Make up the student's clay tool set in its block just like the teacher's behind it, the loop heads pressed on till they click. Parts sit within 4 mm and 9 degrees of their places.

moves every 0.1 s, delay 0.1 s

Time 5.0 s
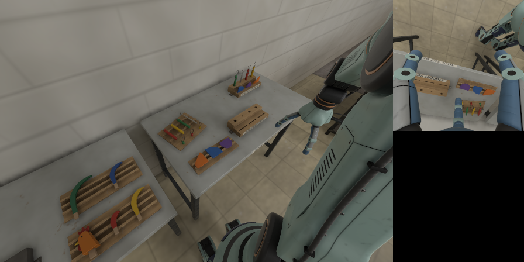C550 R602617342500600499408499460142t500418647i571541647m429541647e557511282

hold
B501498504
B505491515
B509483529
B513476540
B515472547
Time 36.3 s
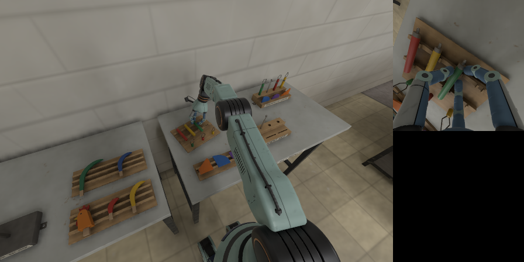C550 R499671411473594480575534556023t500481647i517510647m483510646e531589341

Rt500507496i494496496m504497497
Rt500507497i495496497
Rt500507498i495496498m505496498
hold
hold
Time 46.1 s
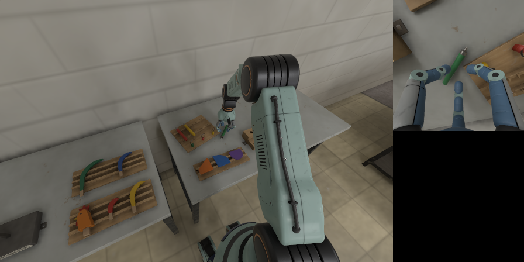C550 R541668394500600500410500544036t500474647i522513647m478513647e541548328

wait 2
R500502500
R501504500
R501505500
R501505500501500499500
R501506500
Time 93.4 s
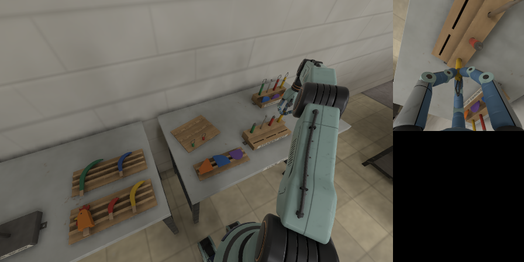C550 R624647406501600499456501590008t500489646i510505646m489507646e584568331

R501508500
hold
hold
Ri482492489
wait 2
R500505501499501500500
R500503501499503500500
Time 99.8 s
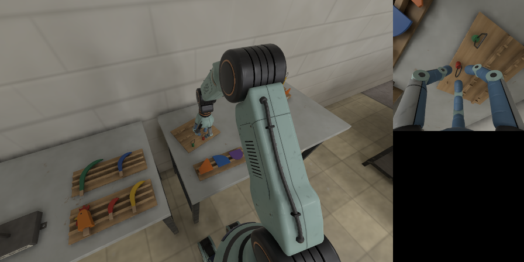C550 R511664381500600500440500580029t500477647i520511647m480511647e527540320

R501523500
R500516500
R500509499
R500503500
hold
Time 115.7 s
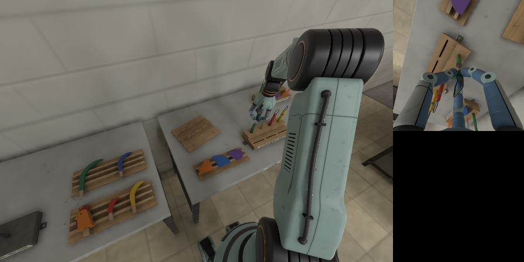C550 R579639386500600499458501591009t500489646i512507646m489506646e558532314

hold
hold
R501507499
R502513498
R502513499
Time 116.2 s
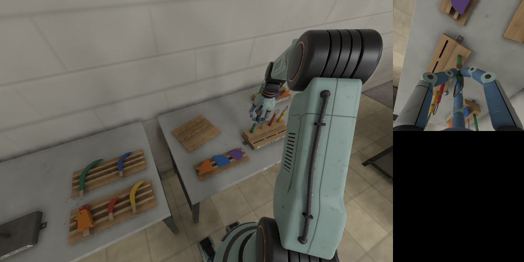C550 R579641385500600499459501591009t500489646i512507646m489506646e558532315

R500508500
R500505500
R500504500
R500504500
R500504500
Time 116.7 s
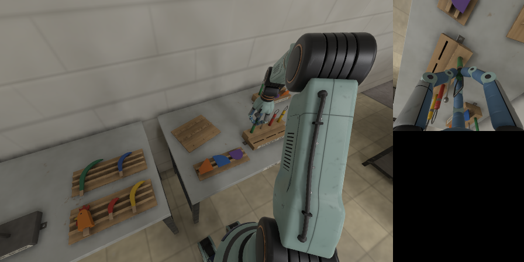C550 R580645385500600499459501591009t500490646i512507646m489506646e559534316

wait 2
Rt500512494i486490491m513493493
Rt500513493i484489490m514492492
Rt500514492i482488488m516491490
R500503500
R500505500t501512493i485490490m513493492
R500506500t501510494i487491492m511495494
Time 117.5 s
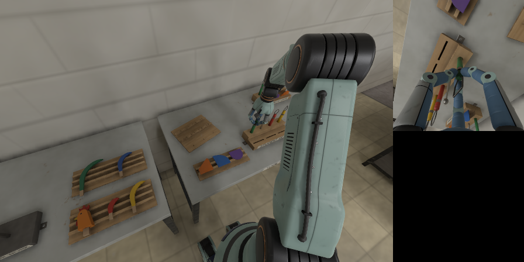C550 R580646385500600499459501591008t500490646i512507646m489506645e559534317

R500507500t501512494i485490491m513494493
R500508500t501514493i483490490m514493492
R500508500t501514492i482489489m515492491
R500507500
R500508500t501514493
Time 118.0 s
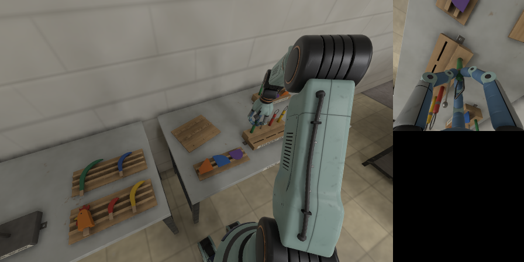C550 R580647386500600499459501591008t500490646i512507646m489506645e559535318

hold
hold
R501504500
R501502500t501510495i486492492m512494494
R500502500t500503498i495497498m504498498
Rt500499500i501500500m499500500
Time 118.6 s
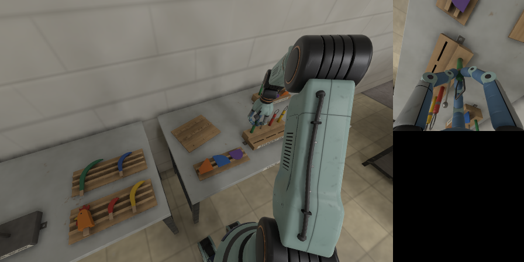C550 R580647385500600499459501591008t500490646i512507646m489507645e559535317

Rt500497500i503501500m498501500
Rt500495500i504502500m496502500
Rt500487500i509505500m490506500
Rm491505501
Rt500493500i504503500m495503501
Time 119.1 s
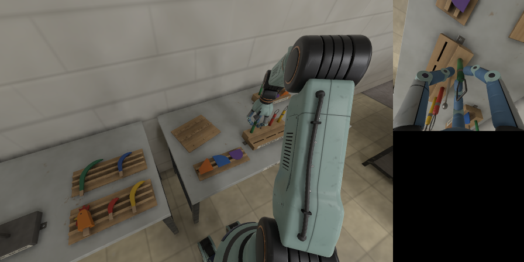C550 R580648385500600499459501591025t500480646i519510646m482510645e559535317

R500498500
R500489500t500500501i499500501
R500477500
R499464499
R494459497t500494500i505503500m495503500
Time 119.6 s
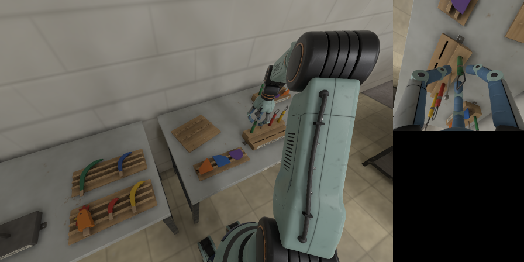C550 R580641385500600499459501591032t500476647i521512647m479512646e558533315

R477474490500501500500t500482500i516509500m485509501
R459495482499504500500t500473500i524514500m477514501
R450509477499510499500m481511500
R449515477499516499500
R451517477499520499500
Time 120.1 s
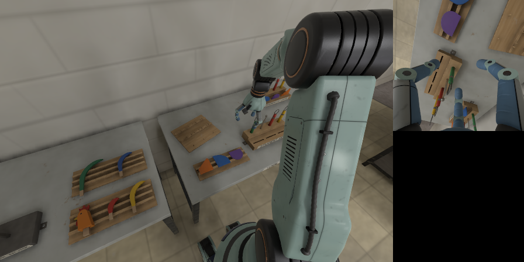C550 R562634377502600499469502595083t500450647i543525647m458525647e551524306

R451518476498522499500
R452519475498524499500
R453519474499525499500
R454519472499526499500
R456520470498526499500
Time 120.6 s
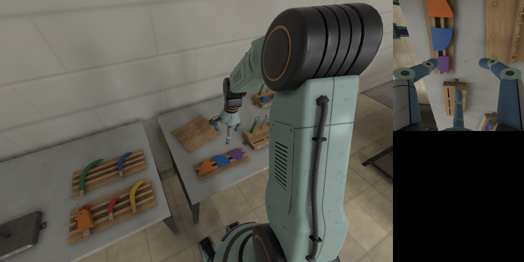C550 R536644363504600496512504599088t500448647i545526647m455526647e540522303

R457521469498525499500
R458522468499524499500
R463523471499520499500
R469524474499516499500
R478523481499511500500
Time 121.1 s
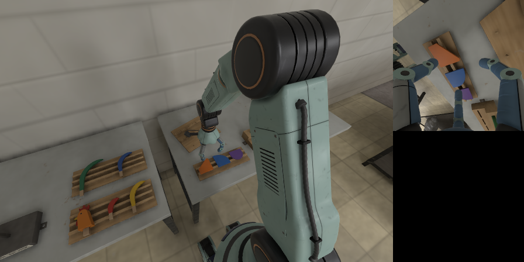C550 R514656347505600492552504585088t500448647i545526647m455526647e529524302

R487520487499507501500
R494515493
R497510497
R499505499500500500500
R500502500
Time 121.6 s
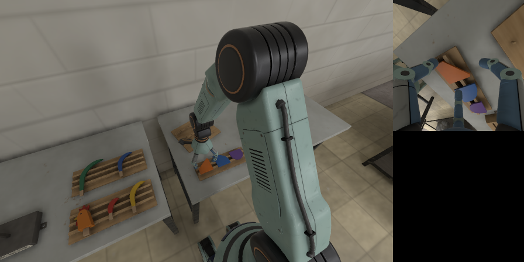C550 R508665341504599490560505580088t500448647i545526647m455526647e524528306

hold
hold
hold
R502505498
R504511497
R504515497
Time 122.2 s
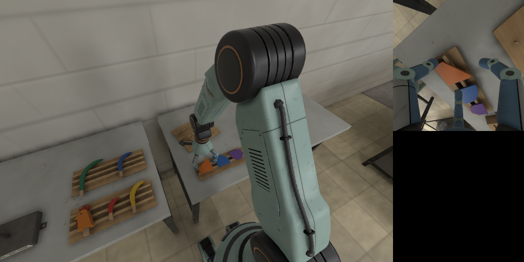C550 R509667341504599491560505580088t500448647i545526647m455526647e524529306

R503515497
R502513497
R501510498
R500505499
R500502500
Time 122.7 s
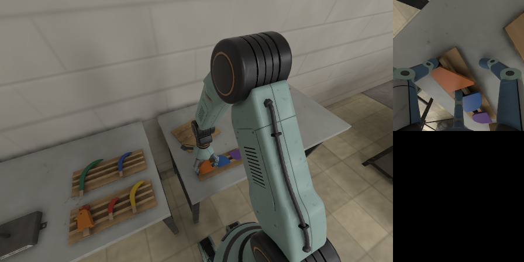C550 R510673340504599490560505580088t500448647i545526647m455527647e522532310

hold
Rm499500500
Rt500506500i495497500m505497500
Rt500512500i490494500m510494500
R500500499t500512500i490494500m510494500
R501500499t500500499i499500499m502498499
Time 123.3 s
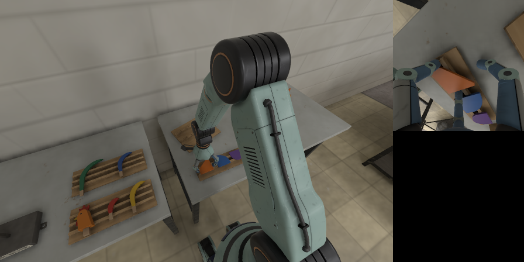C550 R510673340504599490560505580077t500454647i539523647m459525647e522533311

R501500499t500502499i498499499m506494499
R501500498t500506498i494496498m510491498
Rt500509498i492495498m511491498
Rt500513498i491495498m513489497
hold
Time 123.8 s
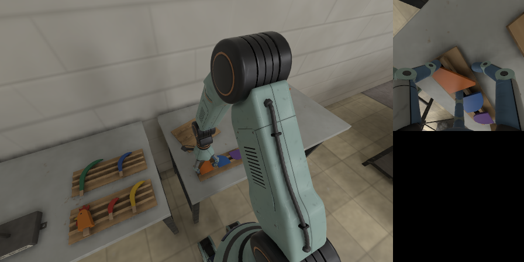C550 R510673339504599490560505580070t500454646i531518645m461525646e522532310

Rm512488498
Rm511487497
R500499500
R500497500
R500495500
R500493500m510485498
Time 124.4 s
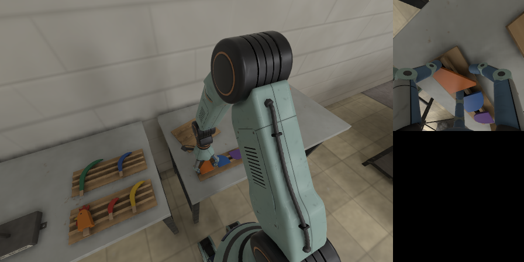C550 R510673339504599490560505580066t500455646i527516644m462526646e522532310

R500491500
R500491500
R500493500
R500496500
hold
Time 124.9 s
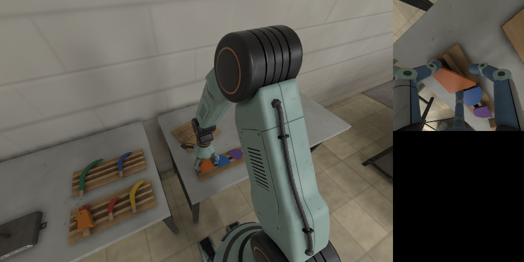C550 R510669339504599491560505580066t500455646i527516644m461526646e524529307

hold
R507494503
R517488507501501500500
R529486512507503500500
R539486516513503500500
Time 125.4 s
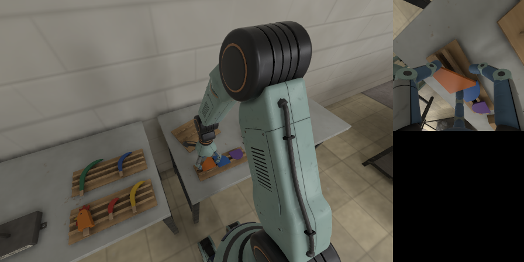C550 R514666340504600491560505580066t500455646i527516644m461526647e526527306

R546487518517502500500
R549489520519502499500m510484497
R551491520520502500500
R552492520520502501500
R556491522521502503500
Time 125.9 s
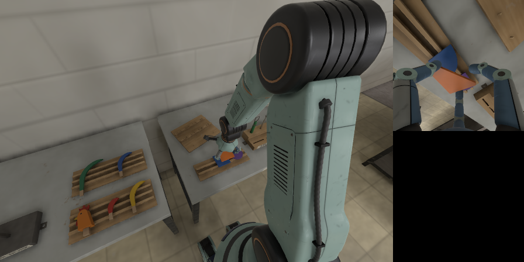C550 R538660351503598521564481575066t500455646i527516644m461525646e538520299

R560490524523502505500
R563491525524502506500
R563492525524503508500
R563494525524502510500
R562495525525500512500
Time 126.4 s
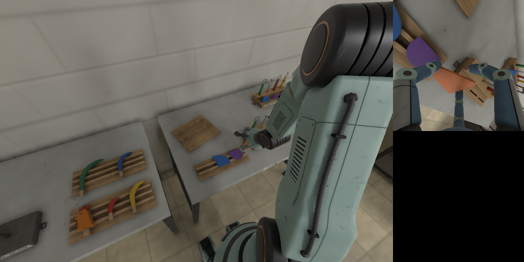C550 R569655365495581559570461560066t500455646i527516644m460525647e557522303

R562497525526498513500
R562498524526497512500
R562500524527494511500
R561502524527491509500
R558505523526488505500
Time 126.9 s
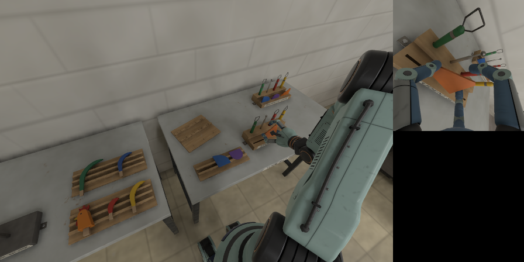C550 R601652379477542588578454543066t500455646i527516644m460525647e591543312

R553509521524488501500
R541513517517492500500
R528515512509496499500
R515512507
R505509503
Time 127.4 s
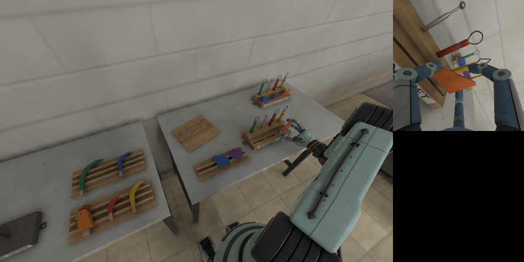C550 R626656389460510591573443538066t500455646i527516644m460525647e613574313

R501505502
R500503501
hold
R500501500
hold
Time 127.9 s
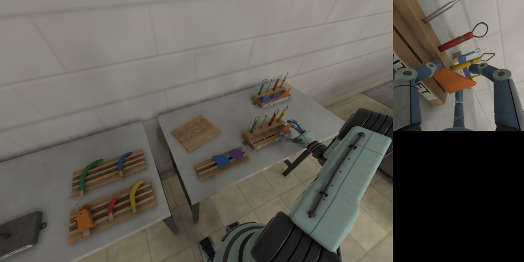C550 R627659390460509591572442538066t500455646i527516644m460525647e615577313

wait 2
R499499501
R498499503499500501500
R498500504498500501500
R500502503
R500503501
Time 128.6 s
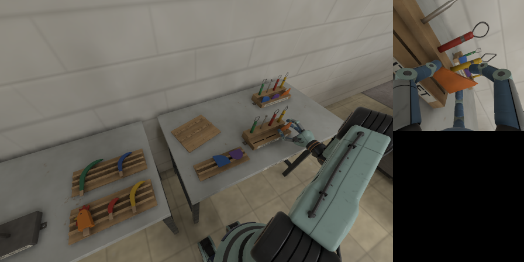C550 R627659391460511591573443539066t500455646i527516644m460525647e614577313

R500504499
R499504499
R498503499
R498502499
R500502500499500502500
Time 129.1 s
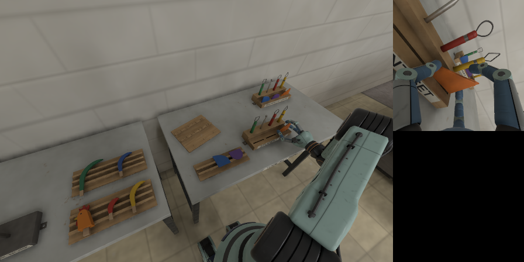C550 R626661391460511591573444539066t500455646i527516644m460525647e614578314

R501502501498500504500
R502503501497500505500
R503503501495500504500
R502503502491501500500
R501503503488501497500
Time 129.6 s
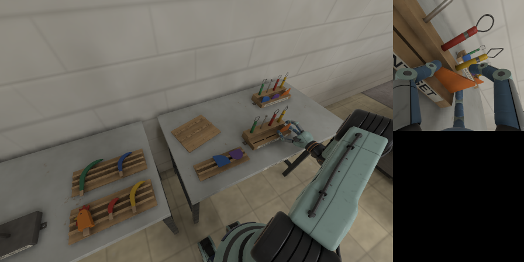C550 R627662391459514590576451542066t500455646i527516644m460525647e614579314

R500502504487500495500
R500502503488500495500
R500502502491500496500
R500502502494500497500
R500501501
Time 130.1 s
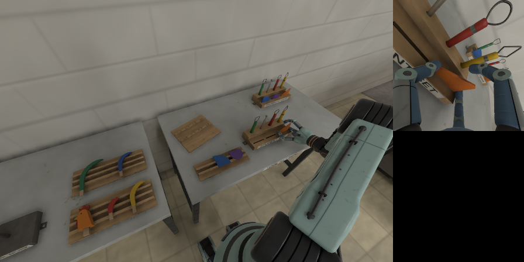C550 R627664393462534586573455551066t500454646i527516644m460524646e611570314

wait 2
Rt500506499m506493499
R500499500t500501500m501499500
R500498500t500498500i502501500m498501500
Rt500496500i504502500m497502500
Rm497502500
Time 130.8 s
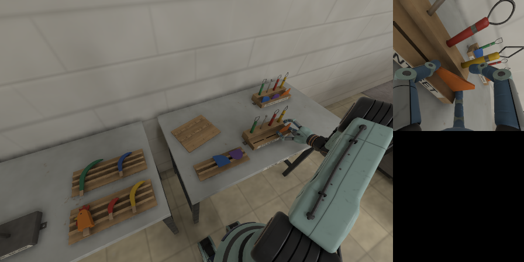C550 R627664393462536585573455552069t500452647i527516644m459525647e610569314

R500499499m498501500
R499493490t500501500i509505501m500499500
R496486480498502500500t500498500i513508502m498500500
R481483473492508498500i512507502
R465485469485513495500i508504501
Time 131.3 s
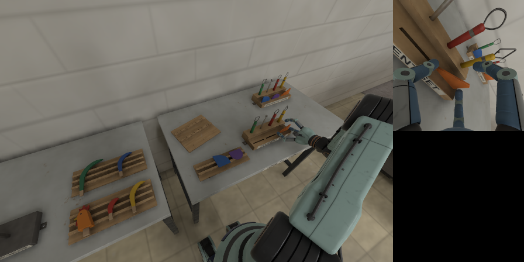C550 R626661389463537585573455551080t500450646i537521645m457526647e609564312

R451489470481514491500m499500500
R443494473479511488500i502501500
R440498476477507485500
R439500478476504483500
R439500480476501484500
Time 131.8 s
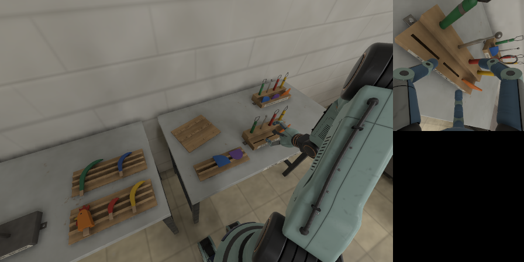C550 R602657373491568573576457549088t500448646i545526646m455526647e581533308

R439501481476499486500
R439501481476497488500
R440501482476497491500
R443501484478497495500
R444502485479497498500
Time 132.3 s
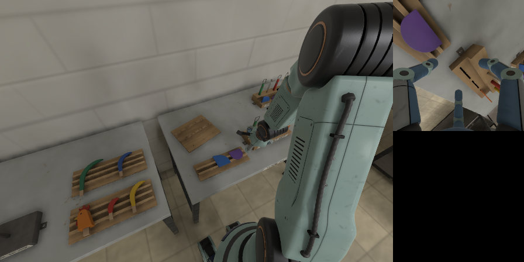C550 R570657361510592537564466568088t500448646i545526646m455526647e551521302

R445503486480497502500
R446502488481498504500
R451503490483498505500
R458505492485498505500
R469510495488498504500
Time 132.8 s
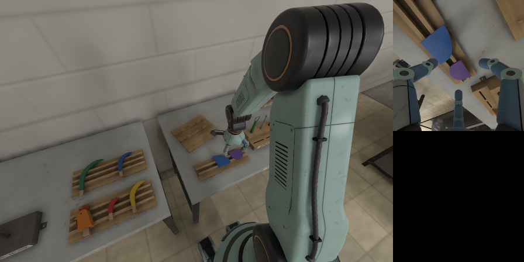C550 R542658353508600503561493579088t500448646i545526646m455526647e539523303

R481515497492499503500
R491514499
R497510499
R499505500
R500502500
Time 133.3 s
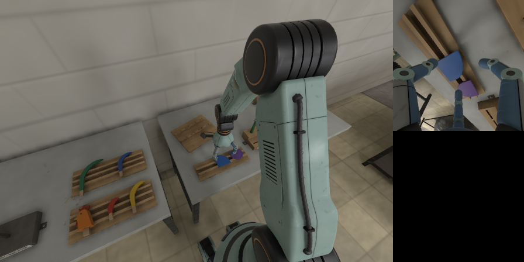C550 R532664350504599490560505580088t500448646i545526646m455526647e535528310

hold
hold
hold
R500506500
R500512499
R500516499500499500500
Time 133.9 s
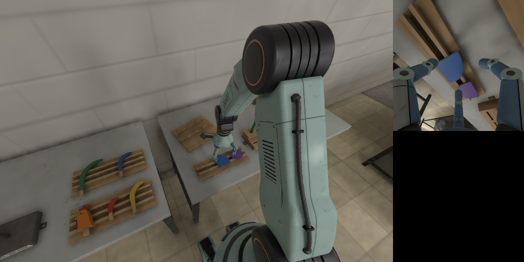C550 R532666350504599491560505580088t500448646i545526646m455526647e535529311

R500516499
R500514499
R500510499
hold
hold
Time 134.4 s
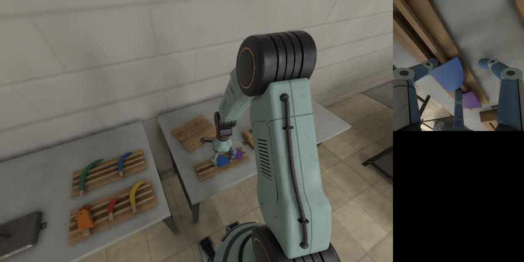C550 R532673349504599491559505580088t500448646i545526646m455526647e534534315

R500500500
hold
Rt500506500i494497500m505497500
Rt500512500i489494500m510494500
R501500499t500512500m510494500
R501500499t500502500i498499500m503498500
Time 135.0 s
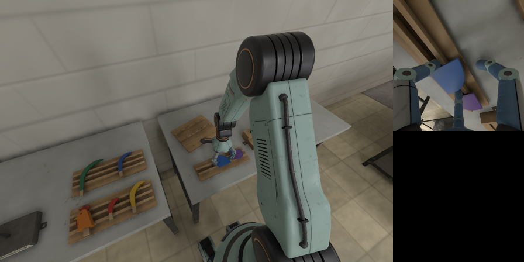C550 R532673349504599491559505580076t500454647i538522646m459525647e534534315

R501500499t500503499i496498499m507493498
R501500498t500507498i493496498m511490497
Rm510491498
Rt500513499i492495499m512489498
Rm511488498
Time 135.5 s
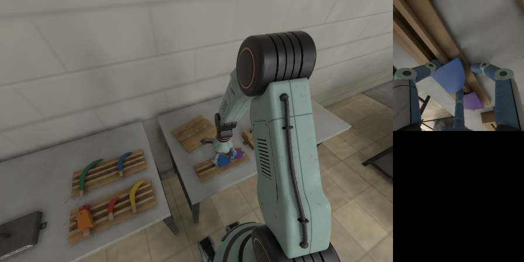C550 R533673349504599491559505580068t500454646i530517645m462525646e534533315

hold
hold
Rt500510498m510486498
R500499500
R500496500
R500493500
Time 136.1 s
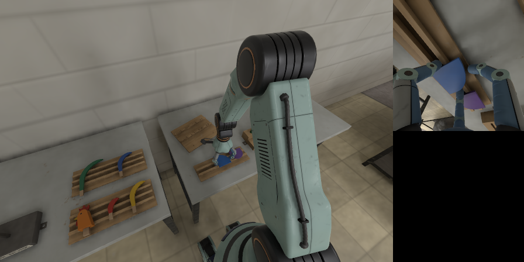C550 R533673349504599491559505580064t500455647i525515644m462526646e534533315

R502489501501500500500t500511498m510485497
R506485505506498500500
R513480511515495499500
R519479516522492499500
R524483520526491500500
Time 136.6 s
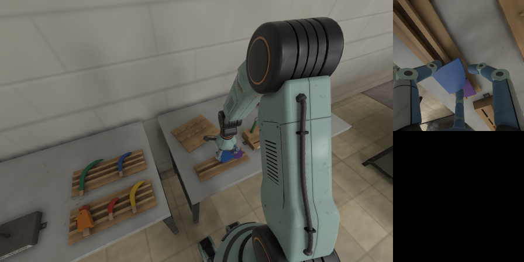C550 R537665353505600506555492583064t500455647i525514644m462526646e536527309

R528488523527491502500
R530491524527492504500
R533492523527493507500m510484498
R534492520526495510500
R535492517525496512500
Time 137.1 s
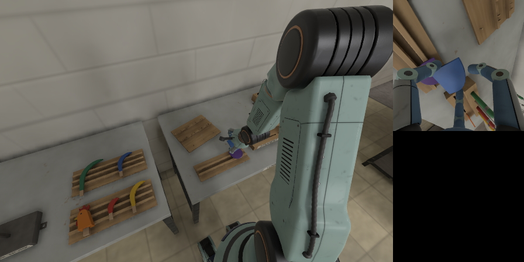C550 R552659366493584553545455577064t500455647i525514644m461525647e546523305

R536492514525497515500
R538491510526498518500
R541490506526499520500
R544491503527499521500
R545496501527498521500
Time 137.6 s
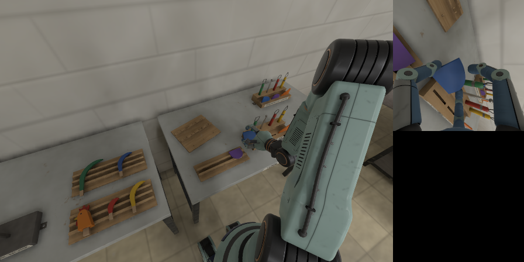C550 R571653373469545584560441554064t500455647i525514644m460525647e573536315

R540504500524498518500
R529514500515498511500
R517519500507499505500
R507515500
R502510501
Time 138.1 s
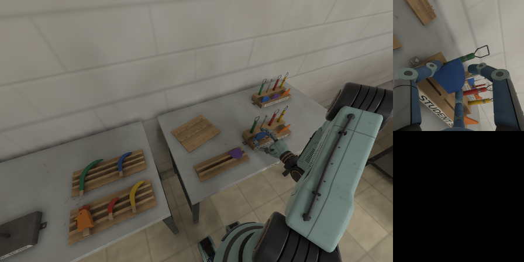C550 R586656373460512591572443539065t500455647i525514644m460525647e599561319

hold
R500502500
hold
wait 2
R499501500501500500500
R499502499
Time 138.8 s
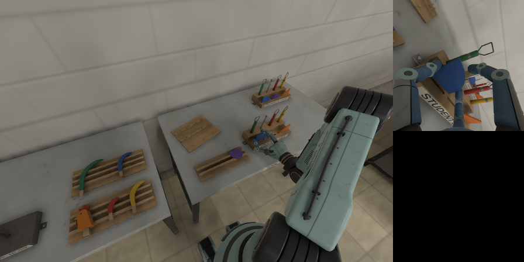C550 R587658373461512591572442539065t500455647i525514644m460525647e601564320

R499503498501500500500
R500504498
R499505499
R498504500
R498503499500500501500
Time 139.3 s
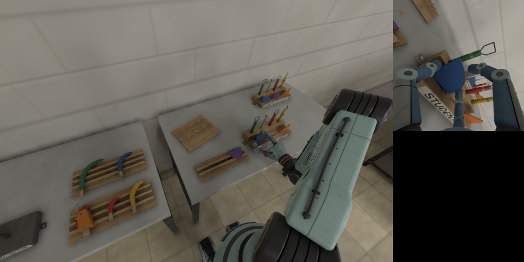C550 R586660372461510591572442538065t500455647i525514644m460525647e601567321

R499502499500500502500
R501502500499500504500
R502502501498500505500
R502502502495500504500
R502503503492500501500
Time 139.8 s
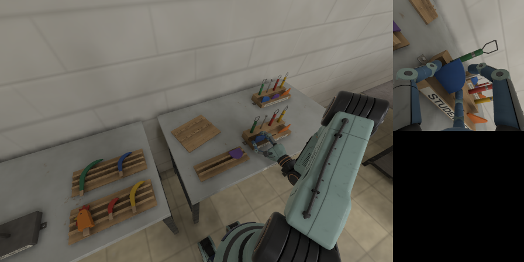C550 R586661372460509591575446538064t500455647i525514644m460525647e602569321

R501503503489500498500
R500504503487500496500
R499503503488500495500
R499502502490500495500
R500501501493500496500
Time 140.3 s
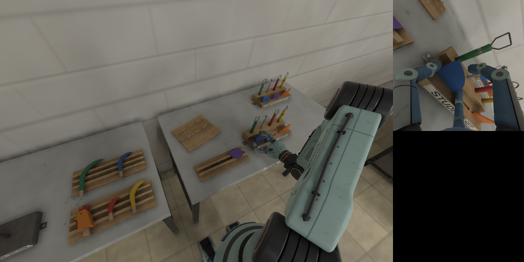C550 R586664374461528588573452548064t500455647i525514644m460525647e598560320

hold
hold
R500501500499500500500
hold
hold
